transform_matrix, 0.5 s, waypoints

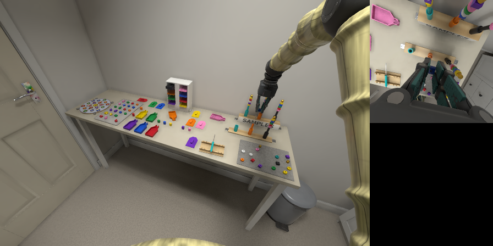R 899 -315 1010, 1 0 -100, -25 -97 0, 15. Camera 136 12 1455, 78 11 -62, 14 -99 0
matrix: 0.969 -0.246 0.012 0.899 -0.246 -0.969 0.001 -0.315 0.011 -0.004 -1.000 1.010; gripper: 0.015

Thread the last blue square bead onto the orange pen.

matrix: 0.969 -0.246 0.012 0.894 -0.246 -0.969 0.001 -0.311 0.011 -0.004 -1.000 0.998; gripper: 0.000
